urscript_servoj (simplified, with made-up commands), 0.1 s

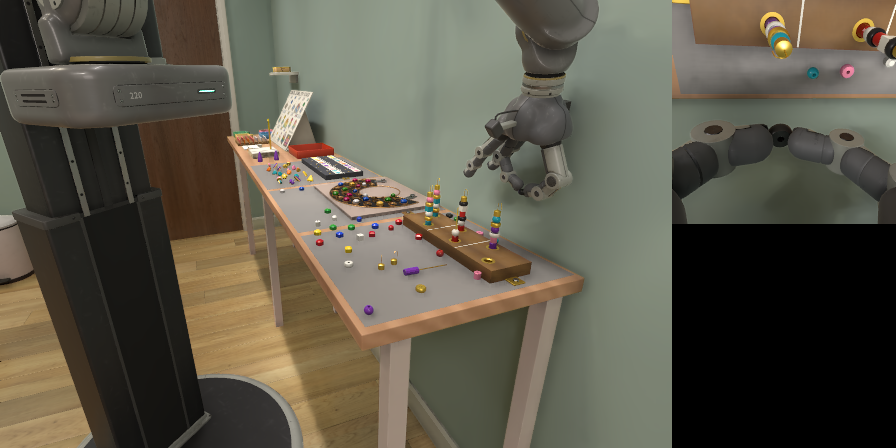R joints -5 67 43 73 -52 59 -110, 634 384 931, -4 20 -98, -79 59 16, 9, tips 0 -20 158, 30 111 168, 0 13 160, -30 112 167. Torso joints 878. Base. Camera 693 -368 1138, -49 79 -36, 86 51 -3
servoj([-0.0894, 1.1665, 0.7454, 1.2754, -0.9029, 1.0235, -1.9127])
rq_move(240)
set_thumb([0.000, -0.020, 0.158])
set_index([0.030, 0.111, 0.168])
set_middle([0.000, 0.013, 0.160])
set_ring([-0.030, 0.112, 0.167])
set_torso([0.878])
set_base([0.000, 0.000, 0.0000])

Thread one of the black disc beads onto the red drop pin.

servoj([-0.0623, 1.0609, 0.7350, 1.4730, -0.9032, 0.9380, -1.7935])
rq_move(255)
set_thumb([0.000, -0.019, 0.157])
set_middle([0.000, 0.010, 0.158])
set_ring([-0.030, 0.117, 0.164])
set_base([0.000, 0.000, 0.0006])
